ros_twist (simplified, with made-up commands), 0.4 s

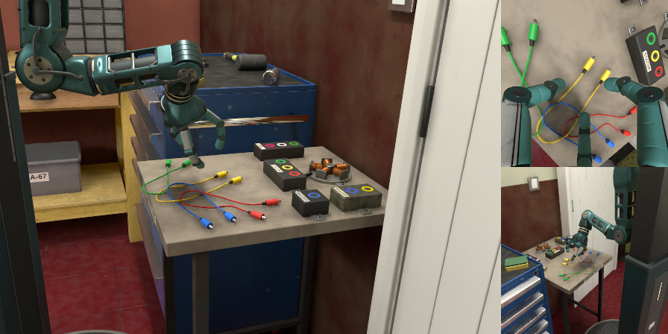R 331 94 880, 36 20 -91, 72 -68 14, 63, tips 0 -39 153, 35 20 152, -35 20 152. Base. Camera 338 -949 1246, 9 93 -36, 100 -9 3

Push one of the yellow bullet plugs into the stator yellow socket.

twist: {linear: {x: 0.052, y: -0.037, z: -0.016}, angular: {x: 0.15, y: -0.43, z: 0.45}}
gripper: {position: 0.029}
thumb: {thumb_x: 0.000, thumb_y: 0.035, thumb_z: 0.000}
index: {index_x: -0.027, index_y: -0.016, index_z: 0.000}
middle: {middle_x: 0.027, middle_y: -0.016, middle_z: 0.000}
cmd_vel: {linear: {x: 0.000, y: 0.000}, angular: {z: 0.000}}
